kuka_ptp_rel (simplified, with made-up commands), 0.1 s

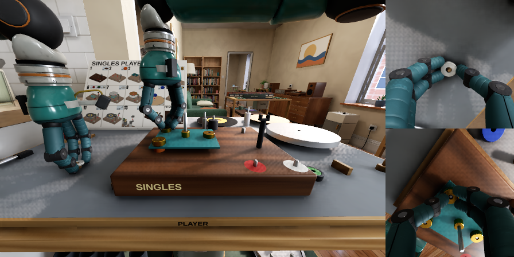R joints 111 27 -70 83 -91 93 -55, 487 66 91, 0 1 -100, 70 -72 0, 5, tips 0 -9 143, 12 12 145, -12 14 146. L joints 88 79 -69 124 -93 81 -92, 420 239 30, 0 0 -100, -93 -38 0, 16, tips 0 17 145, 12 -16 147, -12 -16 147. Torso joints 407. Base. Head 0 19. Camera 192 0 178, 95 0 -32, 0 -100 0

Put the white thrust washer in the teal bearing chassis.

R: GRIP(0.0)
R: SET_thumb({thumb_x 0.0, thumb_y -9.9, thumb_z 9.6})
R: SET_index({index_x 0.0, index_y 8.4, index_z 5.9})
R: SET_middle({middle_x 0.0, middle_y 8.7, middle_z 6.5})
L: GRIP(0.5)
L: SET_thumb({thumb_x 0.0, thumb_y -2.8, thumb_z -0.6})
L: SET_index({index_x 0.0, index_y 2.1, index_z -0.1})
L: SET_middle({middle_x 0.0, middle_y 1.9, middle_z -0.1})
